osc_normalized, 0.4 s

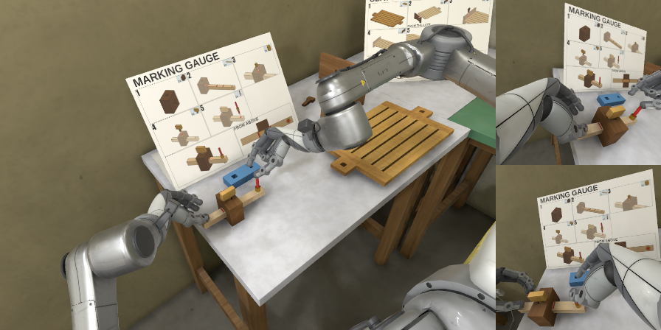R 545 132 89, 12 70 -70, 99 -17 0, 13, tips 15 31 133, 16 74 135, 7 47 80, -11 43 71. L 537 287 48, 2 -72 -70, -100 -3 0, 26, tips 15 -31 133, 25 -73 135, 7 -74 136, -11 -74 131. Camera 75 395 584, 66 -34 -67, -52 -85 -8

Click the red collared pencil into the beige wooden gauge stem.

[-0.003, -0.004, -0.019, 0.000, 0.000, 0.000, 0.63, -0.003, -0.021, 0.003, 0.000, 0.000, 0.000, 0.000, 0.000, 0.000, 0.000, 0.000, 0.000, 0.000, 0.003, -0.017, 0.000, 0.000, 0.000, 0.37, -0.005, 0.018, -0.002, 0.000, 0.000, 0.000, 0.000, 0.000, 0.000, 0.000, 0.000, 0.000]
